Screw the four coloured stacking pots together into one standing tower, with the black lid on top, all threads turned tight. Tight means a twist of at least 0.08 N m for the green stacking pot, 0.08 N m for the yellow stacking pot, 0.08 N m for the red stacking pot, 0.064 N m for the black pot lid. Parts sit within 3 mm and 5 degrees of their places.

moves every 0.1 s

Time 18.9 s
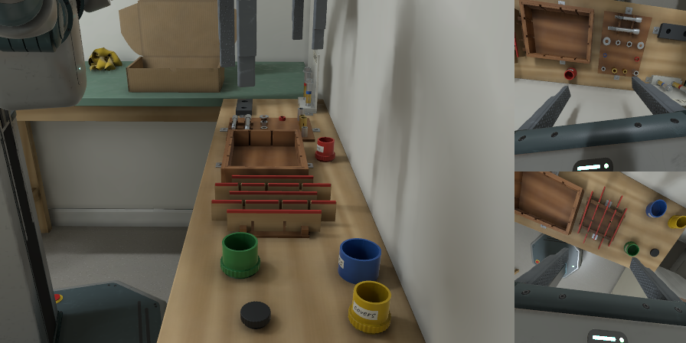C525 R492543435500600500525500403128e432480374 L529548535500600500475500597128e469493595

R498499501 L498499501
B496497500
B488488500
B476476501
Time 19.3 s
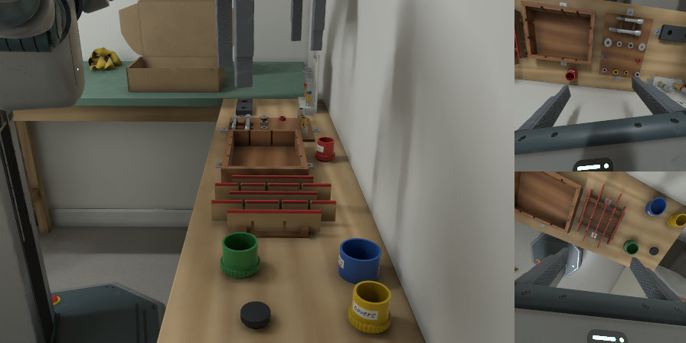C525 R490543433500600499525500403128e431480371 L527548533499600500474500597128e468493593

B467467501
B462463500
B462463500
R501499502 B467468501
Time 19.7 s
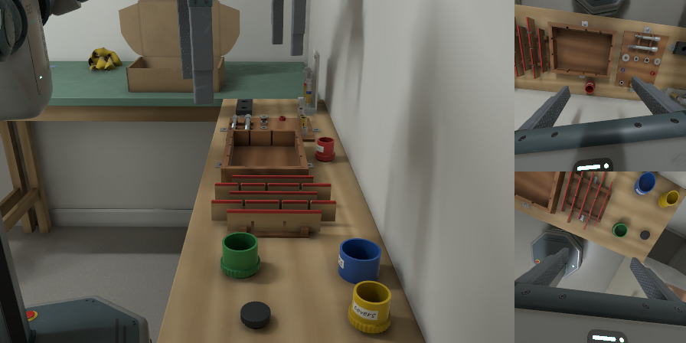C525 R477543411500600501525501403128e420480353 L514547511500600501475499597128e457493575

B477478501
B490490500
hold
hold
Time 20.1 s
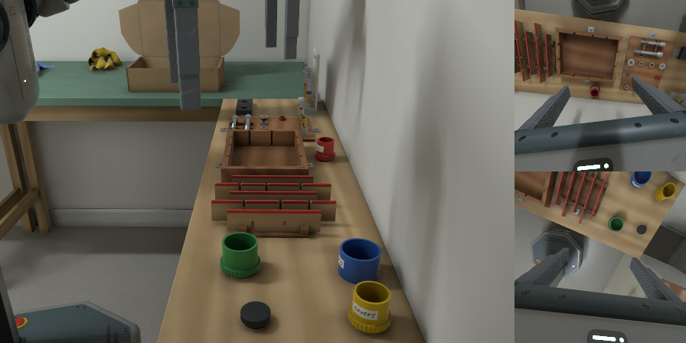C525 R476543408500600500525500403128e417478347 L512548509500600500474500597128e452493568

hold
hold
hold
hold
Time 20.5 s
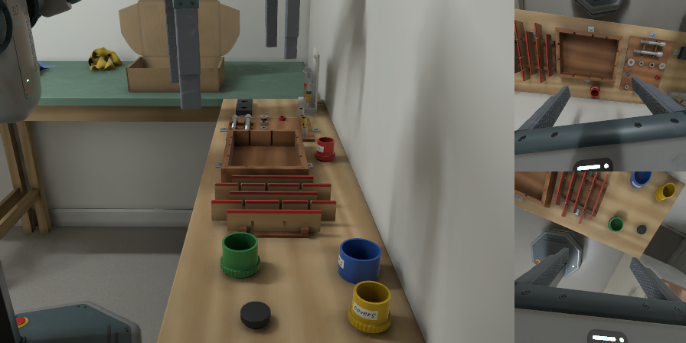C525 R475543407500600500525500403128e416480346 L512548508500600500474500597128e452493568

hold
hold
hold
hold
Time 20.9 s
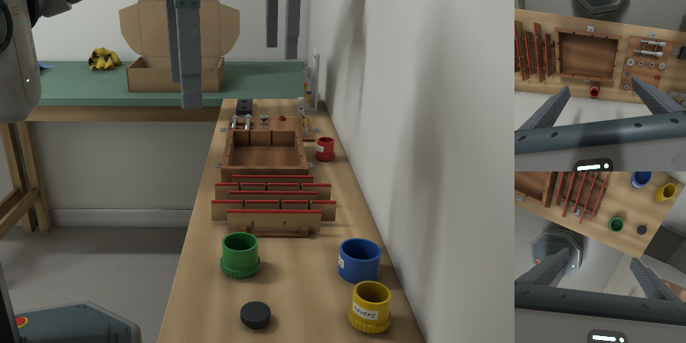C525 R476543408500600500525500403128e416480347 L512548508500600500474500597128e452493568

hold
hold
hold
hold
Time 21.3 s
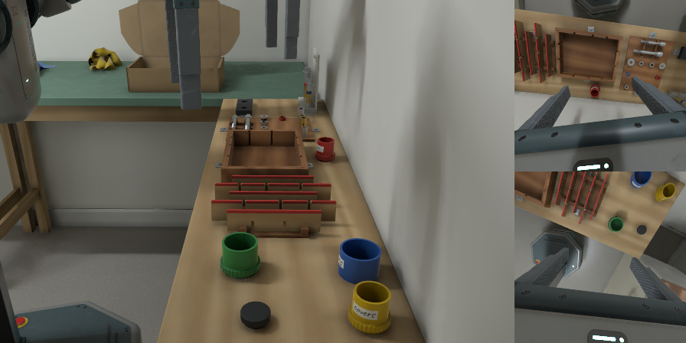C525 R475543408500600500525500403128e416480346 L512548508500600500474500597128e452493568

R499499500
R499499498500501500500
R499499496
R499500494501502499500e497504497
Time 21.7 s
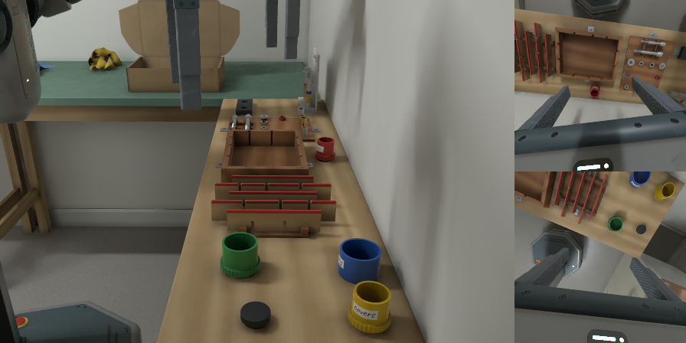C525 R476543407500600500525500403128e416480346 L512548508500600500474500597128e452493568

R499500492501503499500e495505496
R500501489501504499500e493507494
R500501487501505499500e494509494
R500503485502506499500e491511492
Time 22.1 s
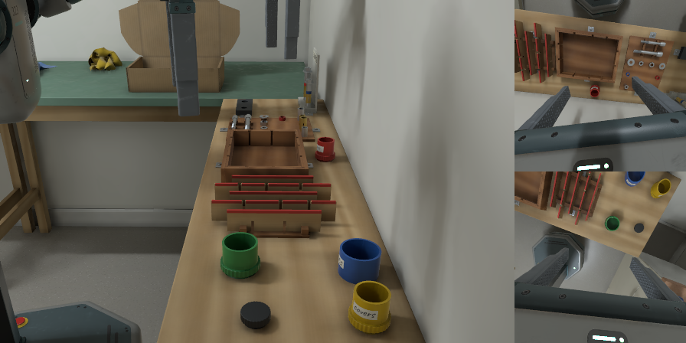C525 R476544403501600502520502402128e414483344 L512548508500600500474500597128e452493568

R500504484502506499500e491512492
R500505482502506499500e491515491
R500506481502507499500e491516491
R501507481502507499500e491518490
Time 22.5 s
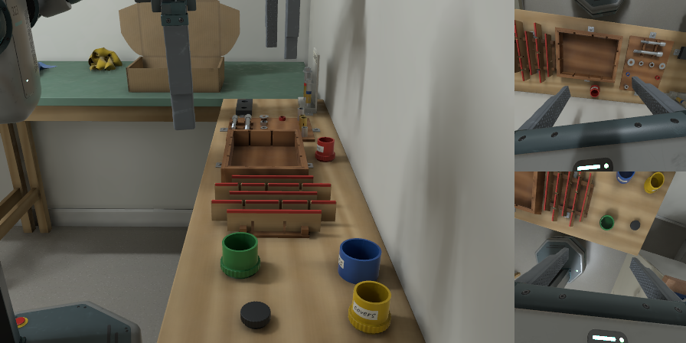C525 R477546397502600505513504401128e410487341 L512548508500600500474500597128e452493568

R501509481503507499500e492520491
R501511481503507500500e493522491
R501513482504507500500e494525491
R502514483504507500500e496525492
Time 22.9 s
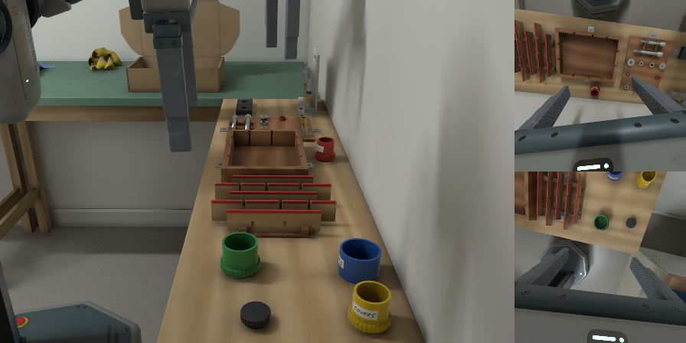C525 R478550391503600509505509401128e407495337 L512548508500600500474500597128e452493568

R503515485504507500500e497527492
R503517487503506501500e501529493
R504519489503506501500e503530494
R506520491503505501500e506532495
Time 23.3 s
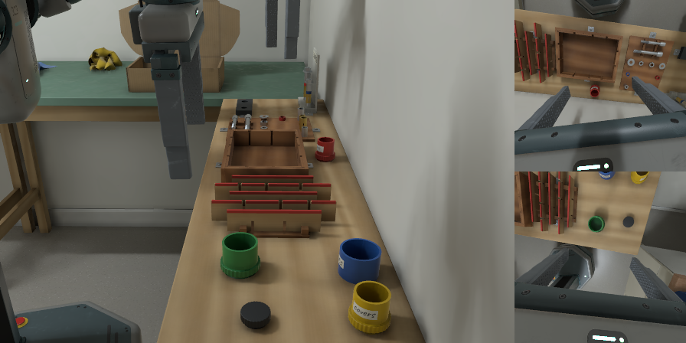C525 R479556387503599513498513401128e406503335 L512548508500600500474500597128e452493568

R507520494503504501500e508533496
R508520496503504501500e512534498
R510520499503503502500e514532499
R511520502e519532501
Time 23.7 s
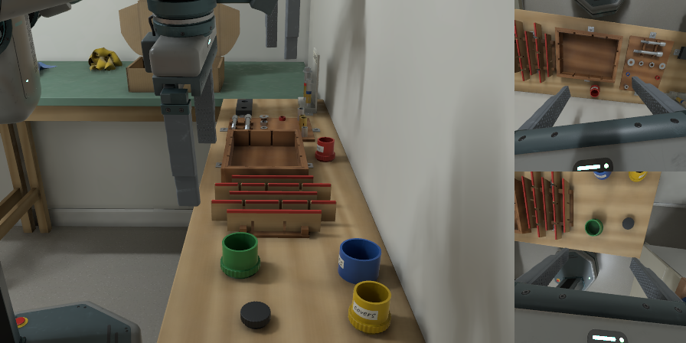C525 R482562385502599517494517402128e408513334 L512548508500600500474500597128e452493568

R512520505501501502500e520530502
R513518507501501501500e522527503
R514516509501500501500e523524506
R515514510500500501500e525523507
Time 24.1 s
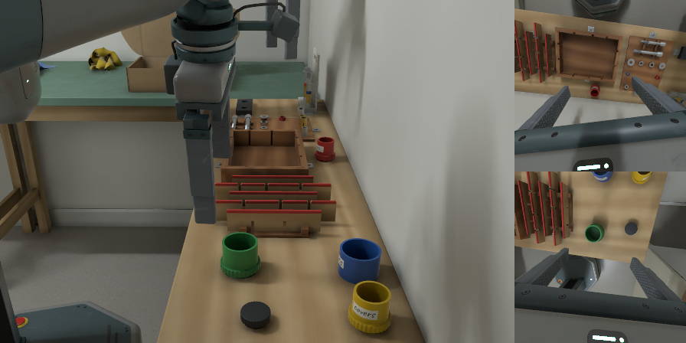C525 R487569387500598518493518402128e414521335 L512548508500600500474500597128e452493568

R516513511499499501500e526519509 Le501501496
R516511512498499501500e527516509
R517509513498498501500e529512510
R518506514497498501500e529508512 Le500500497
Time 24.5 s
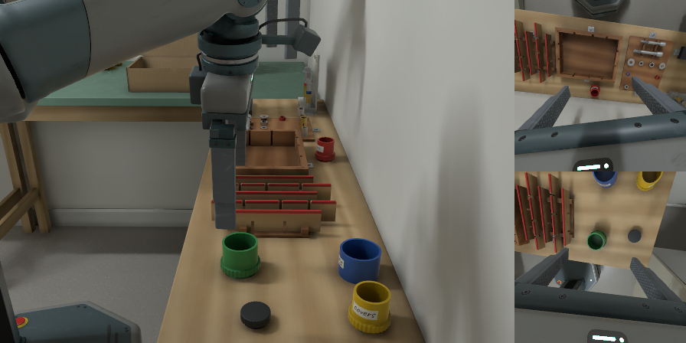C525 R492572391498599517494517402128e421526337 L512548508500600500474500597128e452493568

R517504513496498500500e527506511
R517502512496498499500e526503511
R516500511496498499500e525500511
R515499510495498499500e524498511
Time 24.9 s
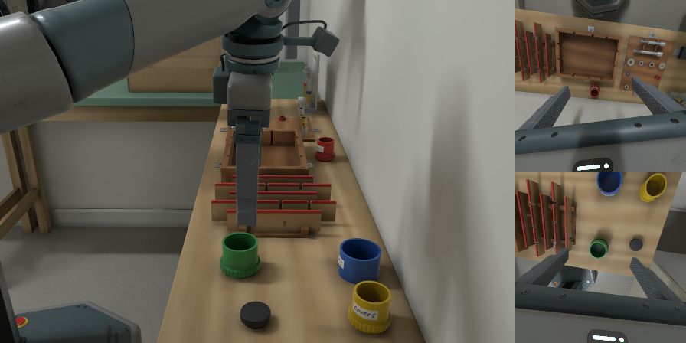C525 R498574394498599513496512401128e429527341 L512548508500600500474500597128e452492568

R514497510495498499500e523496511
R514496509495499499500e522495511
R513495508495499499500e519493511 Le500501497
R512494506496499499500e516493510
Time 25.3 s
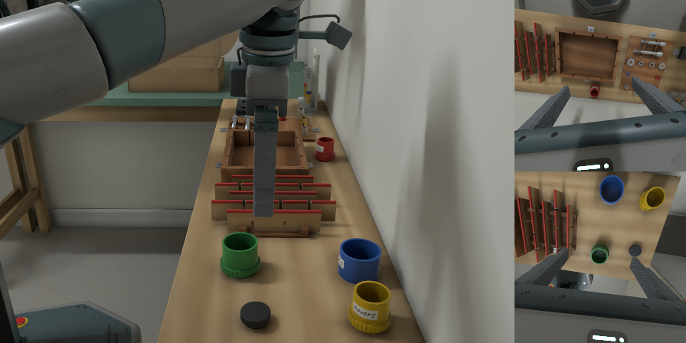C525 R503573397498600507498507400128e436526344 L512548508500600500474500597128e452492568

R510494505496499499500e516494510
R509493504496499499500e513493509
R507494504496499499500e512492508
R506494503496499499500
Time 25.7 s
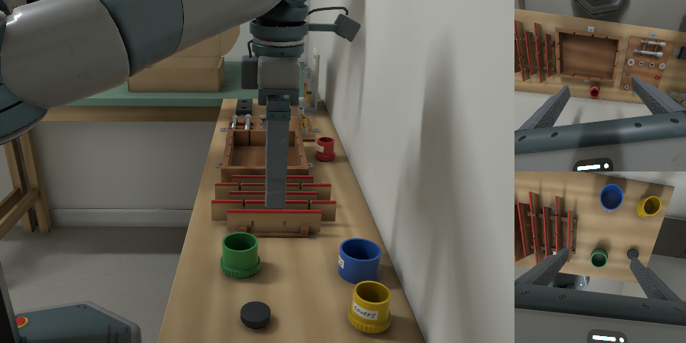C525 R506571398499600503499503400128e440523347 L512548508500600500474500597128e452492568

R505495502
R503496502498500499500
R502496502
R501497502499500499500
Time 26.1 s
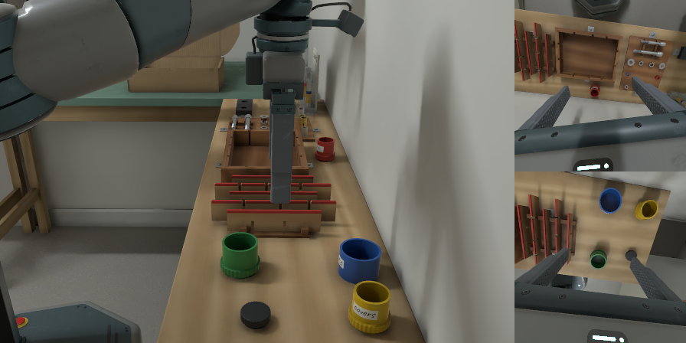C525 R508570398500600501499501400128e441522348 L512548508500600500474500597128e452492568

hold
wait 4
R498498501
R497497501
hold
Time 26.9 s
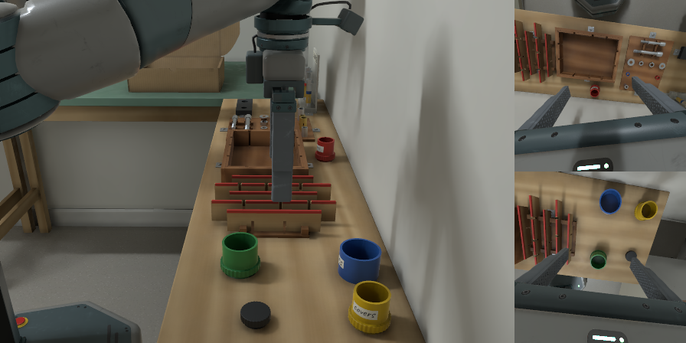C525 R508570399500600500499500400128e442522348 L512548508500600500474500597128e452492568

hold
hold
hold
R500500501500500500488 L497500500500498500494
R502501501500500500476 L495502497500494500488
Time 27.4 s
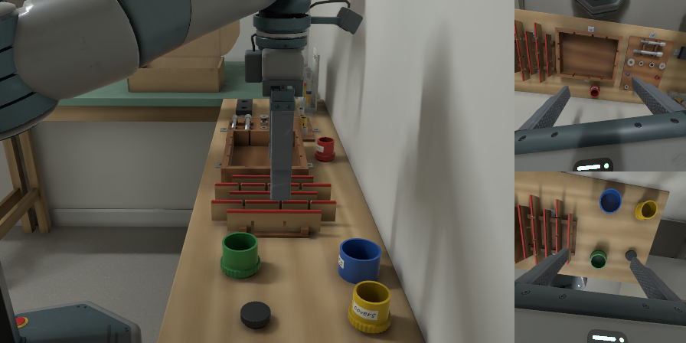C525 R508570399500600500499500400128e442522348 L512548508500600500474500597124e452492568

R507505500 L489508491500485500500
R512509500500500499464 L482515485500475500495
R518514499 L475522477500464500500
R523517499500500498460 L469527472500455500494
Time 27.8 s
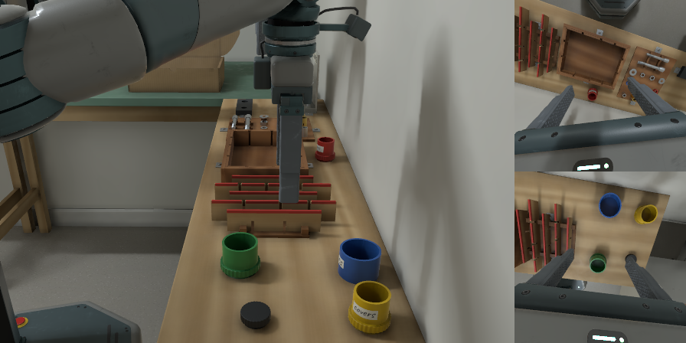C525 R510572399500600500499500400107e443523349 L509551505500600500458500591111e452493568

R527520498499500498487 L465531468499449501500
R529520498 L463532466497446502494
R529521498499500498500e515504512 L462533464491445505500
R529521499500500497500 L462532462483445507494
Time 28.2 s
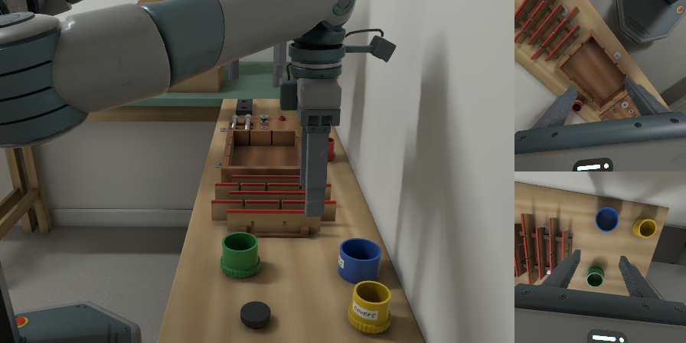C525 R520579398502600500499500400080e448525353 L497562493499600498413500549099e453494567

R528520499500500497500 L466531460474446506500
R527519499 L471530458466448505495
R528519499500500497500 L480528457460453501500
R527520498 L487527457457460497500
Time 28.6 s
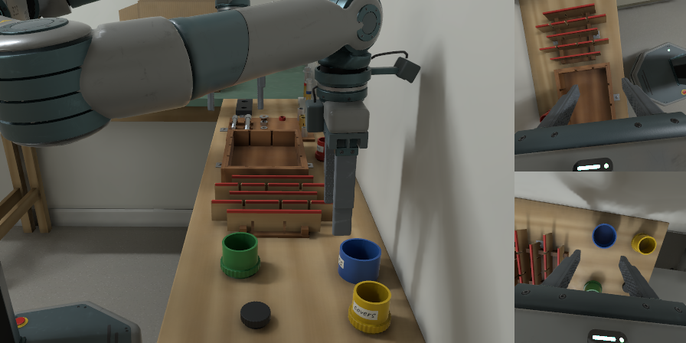C525 R530586397504600500499500400080e452526356 L489573480505594467400503492088e452503581

R525519498499500497500 L493524456456472494500
R522516498 L496522455456484491500
R516511499 L498520457457493489500
R510507500 L498518462461498488497
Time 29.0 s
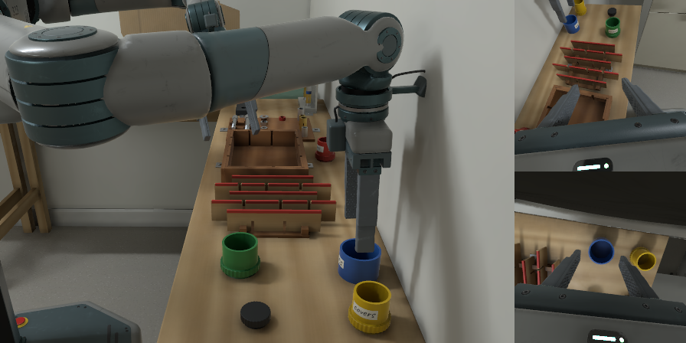C525 R537592396506600500499500400080e456528360 L488581465525569432406501467088e451523593

R504502501500500499500 L498514471468500489497
R501500501 L498510480476500491500
L498506488
L499503494492499497500
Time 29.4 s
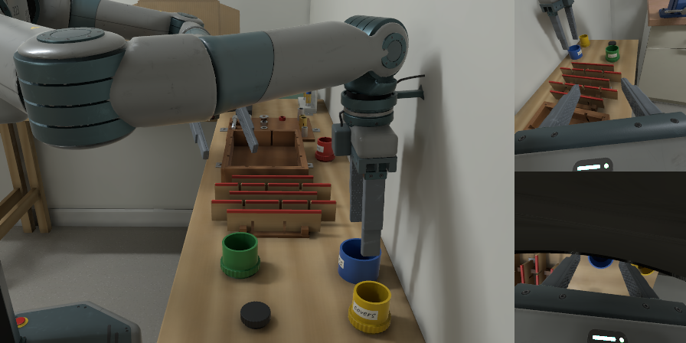C525 R539593397506600500499500400080e457529361 L487586457530544415406500467085e446552597

hold
hold
hold
hold
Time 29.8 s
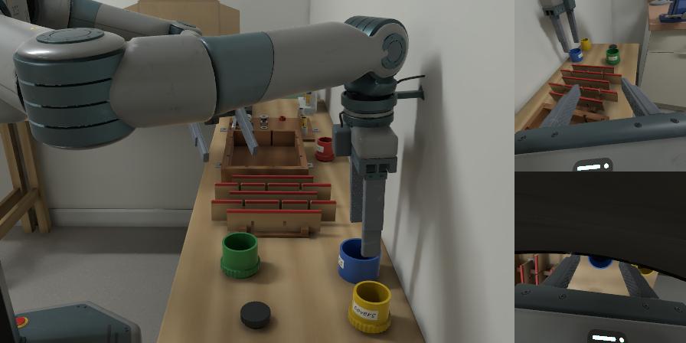C525 R539593397506600500499500400080e457529361 L488586457531541414406500466085e444556597

hold
hold
L498498501
L497498501
hold
L498498501
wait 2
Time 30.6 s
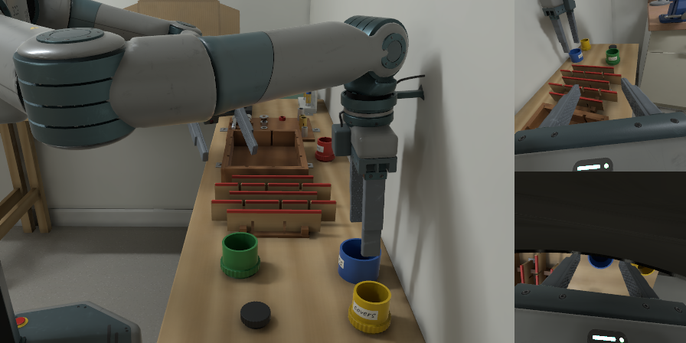C525 R539593397507600500499500400080e457529361 L487586457531541414406500466085e444556597

R498502500
R497507499
R497518499
R497526499500500499500
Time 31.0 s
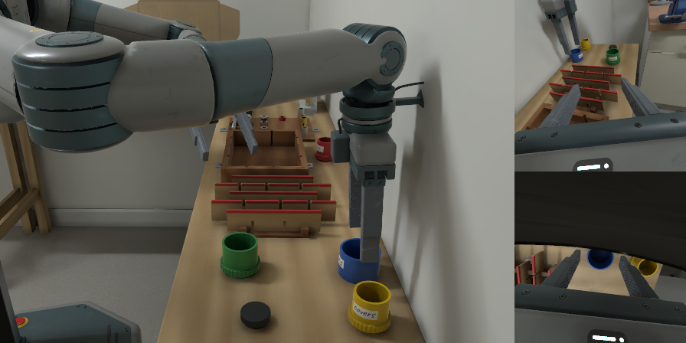C525 R538596396507600500499500400080e457529360 L487586457531541414406500466085e444556597

R498527500
R498520500
R498511501
R499504501
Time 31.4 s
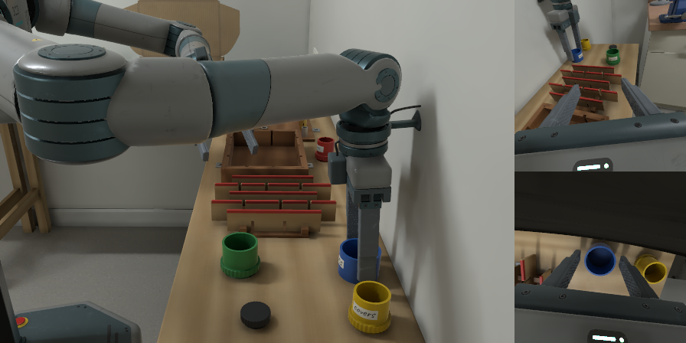C525 R538603396507600500499500400080e456532360 L487586457531541414406500466085e444556597

hold
hold
hold
R498499501500500500477
hold
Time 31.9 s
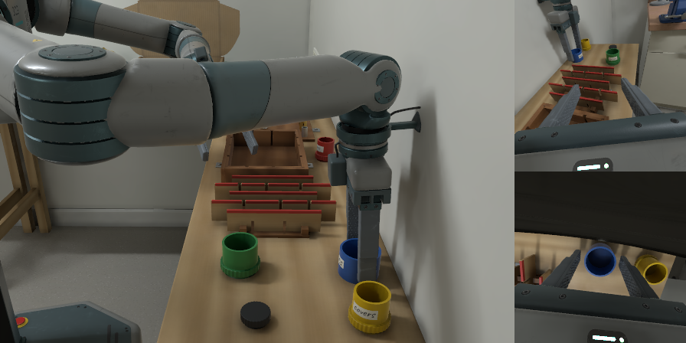C525 R538604396507600500499500400065e456532360 L487586457531541414406500466085e444556597

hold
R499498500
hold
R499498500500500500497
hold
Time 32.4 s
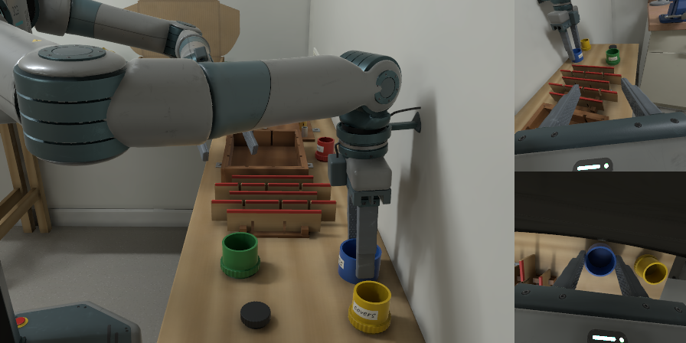C525 R538603396507600500499500400059e456532360 L487586457531541414406500466085e444556597

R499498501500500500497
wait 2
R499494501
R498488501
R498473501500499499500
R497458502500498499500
